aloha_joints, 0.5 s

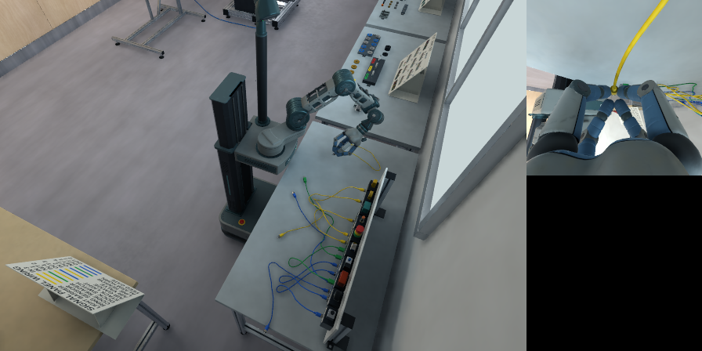R joints -58 29 43 99 62 76 61, 391 131 105, -50 -51 -70, 17 -85 50, 14, tips 0 -20 157, 19 0 157, 0 13 154, -13 0 154. Torso joints 577. Base. Camera 497 -1027 1385, -25 54 -81, 91 41 -1
[-1.005, 0.513, 0.743, 1.719, 1.082, 1.326, 1.057, 0.08, 0.000, -0.020, 0.157, 0.019, 0.000, 0.157, 0.000, 0.013, 0.154, -0.013, 0.000, 0.154, 0.577, 0.000, 0.000, 0.000]

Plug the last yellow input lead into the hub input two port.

[-1.127, 0.752, 0.415, 2.174, 0.948, 0.958, 0.923, 0.00, 0.000, -0.015, 0.155, 0.012, 0.000, 0.154, 0.000, 0.013, 0.154, -0.013, 0.000, 0.154, 0.577, 0.000, 0.000, 0.000]
